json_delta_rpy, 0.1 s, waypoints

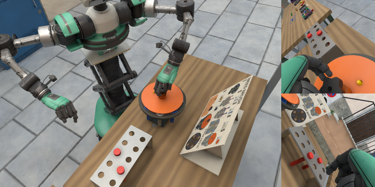R 475 -397 252, 48 -7 -87, 68 66 32, 27, tips 15 18 124, 15 76 125, 7 44 74, -10 40 66, -21 39 60. L 543 46 225, 0 -1 -100, -33 94 0, 55, tips 15 -12 125, 24 -82 126, 6 -82 126, -10 -41 63, -22 -40 56. Base. Camera 1066 -374 966, -57 32 -76, 54 84 -5

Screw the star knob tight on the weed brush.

{"right": {"position": {"x": -0.2, "y": 0.8, "z": 0.0}, "rotation": {"roll": 0.2, "pitch": 0.5, "yaw": 0.0}, "grip": 0.29, "thumb": {"thumb_x": -0.1, "thumb_y": -0.2, "thumb_z": 0.0}, "index": {"index_x": 0.0, "index_y": 0.5, "index_z": 0.0}, "middle": {"middle_x": 0.0, "middle_y": -0.2, "middle_z": -0.5}, "ring": {"ring_x": -0.1, "ring_y": 0.0, "ring_z": -0.1}, "little": {"little_x": 0.2, "little_y": -0.1, "little_z": 0.1}}, "left": {"position": {"x": -0.4, "y": -1.0, "z": 1.7}, "rotation": {"roll": 0.0, "pitch": 0.0, "yaw": 33.8}, "grip": 0.59, "thumb": {"thumb_x": -0.2, "thumb_y": -0.1, "thumb_z": 0.0}, "index": {"index_x": 0.0, "index_y": -0.2, "index_z": 0.0}, "middle": {"middle_x": 0.0, "middle_y": -0.6, "middle_z": 0.0}, "ring": {"ring_x": 0.0, "ring_y": 0.5, "ring_z": 2.5}, "little": {"little_x": 0.1, "little_y": 0.2, "little_z": 2.8}}, "base": {"forward": -0.1, "left": 0.5, "turn_left": 0.0}}
